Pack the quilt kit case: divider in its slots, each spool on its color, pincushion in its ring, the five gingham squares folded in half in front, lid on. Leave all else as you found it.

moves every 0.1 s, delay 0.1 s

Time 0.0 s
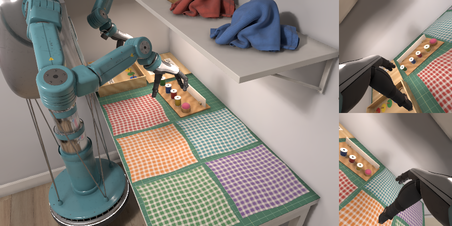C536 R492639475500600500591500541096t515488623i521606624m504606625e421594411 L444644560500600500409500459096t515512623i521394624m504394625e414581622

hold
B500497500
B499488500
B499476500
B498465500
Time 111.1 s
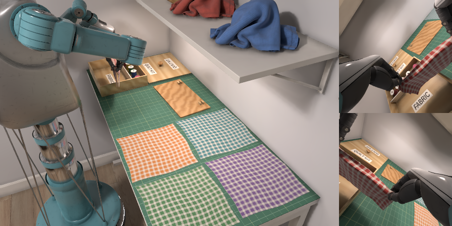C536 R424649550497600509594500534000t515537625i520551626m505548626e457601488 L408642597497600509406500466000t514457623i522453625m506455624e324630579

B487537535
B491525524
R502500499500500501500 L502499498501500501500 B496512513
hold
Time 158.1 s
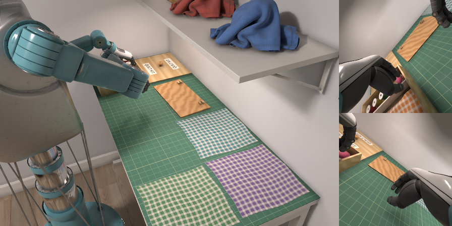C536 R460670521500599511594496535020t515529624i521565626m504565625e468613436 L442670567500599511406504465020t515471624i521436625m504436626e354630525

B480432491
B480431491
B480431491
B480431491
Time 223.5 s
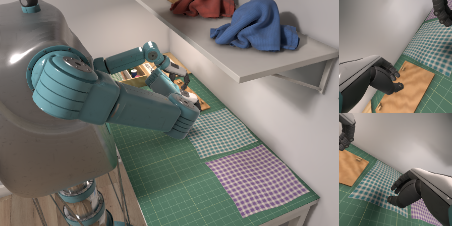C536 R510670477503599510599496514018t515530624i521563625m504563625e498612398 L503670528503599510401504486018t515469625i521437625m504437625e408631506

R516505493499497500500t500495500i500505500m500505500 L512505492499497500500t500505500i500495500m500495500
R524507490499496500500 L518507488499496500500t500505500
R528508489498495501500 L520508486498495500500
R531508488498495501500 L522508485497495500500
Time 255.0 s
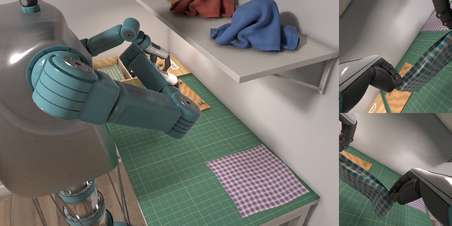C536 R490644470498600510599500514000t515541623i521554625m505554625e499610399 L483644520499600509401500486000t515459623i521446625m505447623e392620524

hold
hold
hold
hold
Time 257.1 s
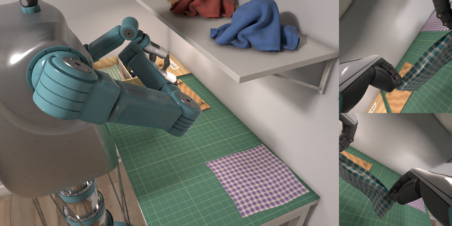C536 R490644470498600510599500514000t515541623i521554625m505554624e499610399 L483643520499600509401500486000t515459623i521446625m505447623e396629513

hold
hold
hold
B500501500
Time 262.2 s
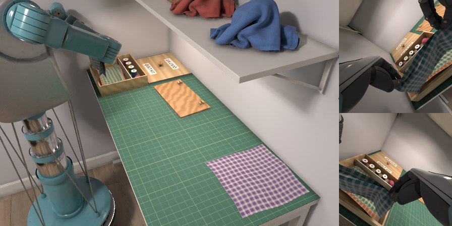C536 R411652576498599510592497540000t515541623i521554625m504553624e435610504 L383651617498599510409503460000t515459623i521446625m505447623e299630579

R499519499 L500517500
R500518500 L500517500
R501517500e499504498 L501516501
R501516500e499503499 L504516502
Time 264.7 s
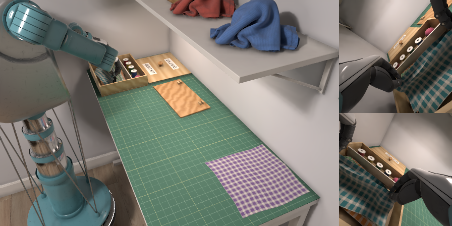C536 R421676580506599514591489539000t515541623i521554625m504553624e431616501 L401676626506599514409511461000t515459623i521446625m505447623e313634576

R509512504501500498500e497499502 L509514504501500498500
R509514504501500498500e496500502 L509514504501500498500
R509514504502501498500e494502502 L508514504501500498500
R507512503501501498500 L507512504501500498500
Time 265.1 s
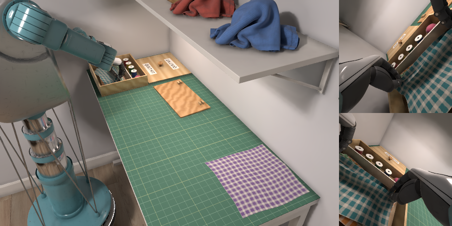C536 R425681582509599515591486539000t515541623i521554625m504553624e429616502 L405681627508599515409514461000t515459623i521446625m505447623e317634576

R505509502501500498500 L505509503501500498500
R503505501 L502506501
hold
R500500500
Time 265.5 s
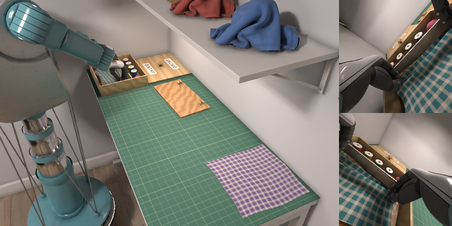C536 R427685583511598516591484538000t515541623i521554625m504553624e427617502 L407685628510598515409516461000t515459623i521446625m505447623e318634576

hold
hold
Rt501511496i499492497m500498499 L501500500t501492497i499507497m500501500
R500501500t501502499i500499499m500503500 Lt501500500i500500499m499496501
Rt500492500i500507500m500509500 Lt500509501i500493500m499491501
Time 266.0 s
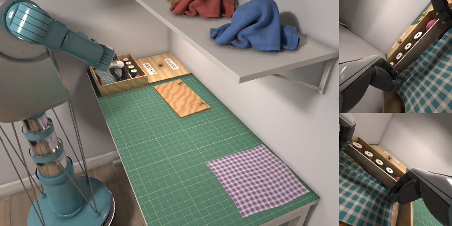C536 R427685583511598516591484538000t515540623i521554625m504554625e427617502 L407685628510598516409516461000t515459623i521445624m505446624e318634575

Rt500489501i500510501m500510501 Lt500512502i500490501m500490501
R500500500499500501500t500489501i500510501 Lt500511502
Rt500494501i500505501 L501500500m500496501
Ri500501500 Lt500502500
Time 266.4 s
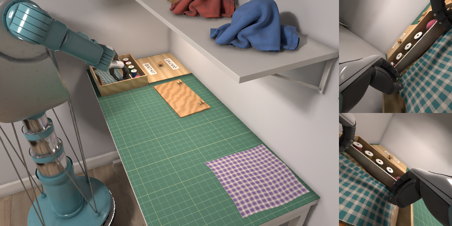C536 R427685583510598515591485538020t515530624i521565626m504564625e427617503 L407685628510598516409516461019t515470625i521436625m504436625e319634576

hold
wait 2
R500495500 L499495499
R500488500500499501500 L498489498499500501500
R500483499499499502500 L498485497499500502500
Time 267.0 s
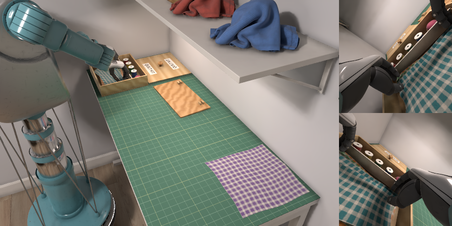C536 R427684583510598515591485538020t515529624i521564626m504564625e429616502 L407683628510598515409516461020t515471624i521436625m504436625e318634576

R500481498498499503500 L498485496499500503500
R500480496498500504500 L497486495498500502500
R501480495498500505500 L496487494498500501500
R501481496498499505500e515491498 L496490493498500501500
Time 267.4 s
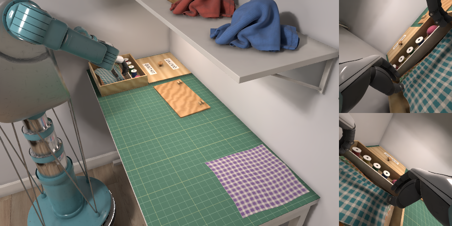C536 R427675581505599513591490540020t515529624i521564626m504564625e434614500 L406677626507599513409512461020t515471624i521436625m504436625e317634576

R501485497498499504500 L497492494498500501500
R501491498498500503500 L499495497499500501500
hold
hold
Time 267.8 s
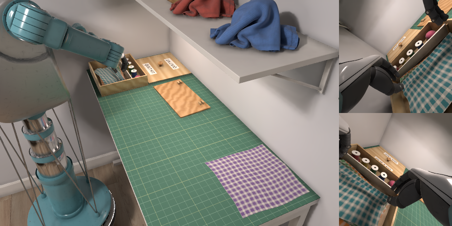C536 R427670580499599511591496540020t515529624i521564626m504564625e437612500 L404674624506599512409510461020t515471624i521436625m504436625e316634576

hold
L498505495499500500500t500495500i500505500m500505500
L496510491
L495513489498500499500i500505500m500506500
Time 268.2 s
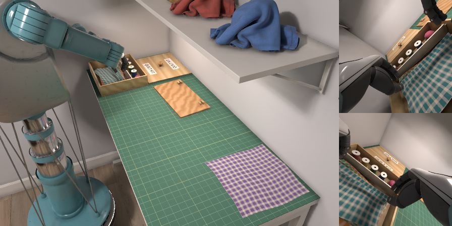C536 R427670580499599511591496540020t515529624i521564626m504564625e437612500 L404676622506599511409510461013t515468624i521439626m504439626e315634575

L496514490t500496500i500505500m500505500
L496515491t499500500i500501500m500501500
L496516492499500500500t500495499i500504499m500502499
L497517495t500499500i500501500m500501500
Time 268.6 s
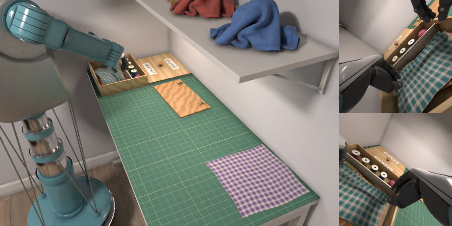C536 R427670580499599511591496540020t515529624i521564626m504564625e437612500 L402683618507599509409510460007t515465624i521443625m504443625e313636572

L498517497t500497499i500503499m500502499
L499515498t501493498i500505498m500503499
L500511499t500500501i501500500m500499500
L500506500t500499500i500501500m500501500
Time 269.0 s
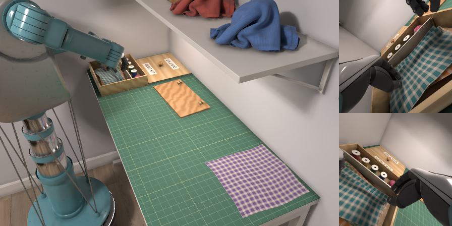C536 R427670580499599511591496540020t515529624i521564626m504564625e437612500 L401689617507599508409510460000t516460623i521447624m504445625e313636571

Lt500496498i500503499m500502499
Lt500502501i500498501m500499501
Lt500503501m500498501
Lm500498501
L501500500
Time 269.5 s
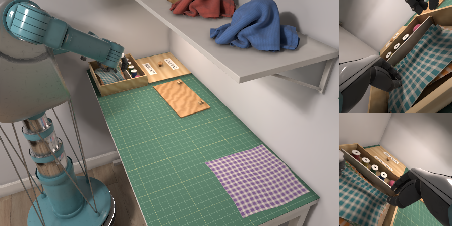C536 R427670580499599511591496540020t515529624i521564626m504564625e437612500 L401689617507599509409510460003t515462624i521444625m504444625e313636571

L503500502
L505500503
L506500503
L506500502
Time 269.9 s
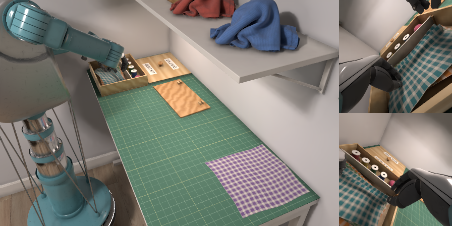C536 R427670580499599511591496540020t515529624i521564626m504564625e437612500 L403689618507599509409510460004t515463624i521444626m504444625e315636571

L505499503
L505499503
L505500503500499499500
L505500503
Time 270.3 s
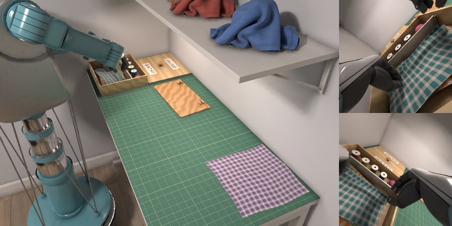C536 R427670580499599511591496540020t515529624i521564626m504564625e437612500 L405689619507599509409510460004t515463624i521444626m504444625e317636572

L505500503
L505500503
L505500502
L505500502
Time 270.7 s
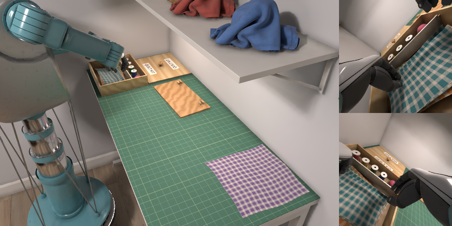C536 R427670580499599511591496540020t515529624i521564626m504564625e437612500 L407689621508599509409510460004t515463624i521444626m504444625e319635573

L505499503
L504499503
hold
hold
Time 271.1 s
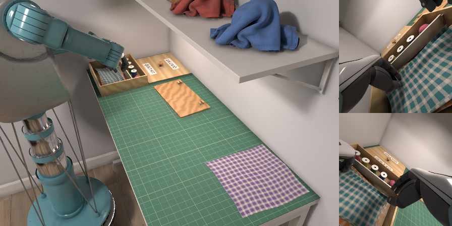C536 R427670580499599511591496540020t515529624i521564626m504564625e437612500 L409689621507599508409510460004t515463624i521444626m504444625e321635573

L500500500
hold
Lt500503500i500497500m500497500
L500495500t500508500i500492500m500492500
L499489500
L497484501
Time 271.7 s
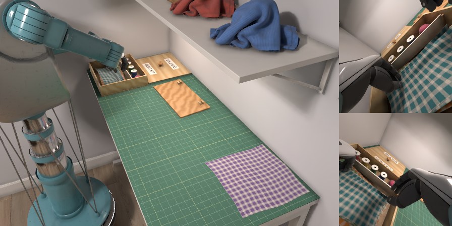C536 R427670580499599511591496540020t515529624i521564626m504564625e437612500 L409688621508599509409510460013t515467624i521439626m504439625e321635573

L497481502500501501500
L497479504500501502500
L498478507501500504500
L497478508501499504500
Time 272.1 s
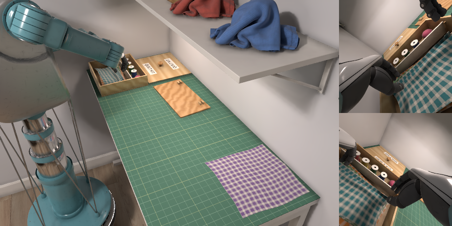C536 R427670580499599511591496540020t515529624i521564626m504564625e437612500 L408680623506599509409509460019t515470624i521436626m504436625e320634576

L497479508501500504500
L497483507501500503500
L498486506500500503500
L499492504
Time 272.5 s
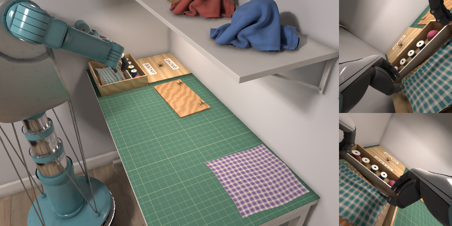C536 R427670580499599511591496540020t515529624i521564626m504564625e437612500 L406672626501599511409505460019t515470624i521436626m504436625e321631579

hold
hold
B500499500
B500496499
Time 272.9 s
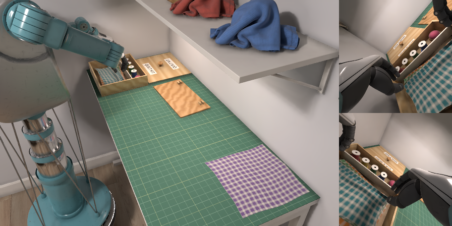C536 R427670580499599511591496540020t515529624i521564626m504564625e438612500 L406670627499599510408503460019t515470624i521436626m504436625e321631580

L500500500 B500490496
B500482493
L501500499501500500500 B500474491
B499466489
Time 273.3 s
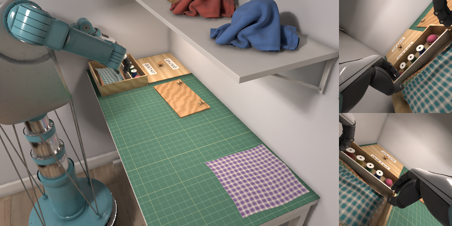C536 R433670574500599511592496539020t515529624i521564626m504564625e443612493 L414670621500599511408504462019t515470624i521436626m504436625e328631575

B499460486
B499454484
B499449482
B499444480
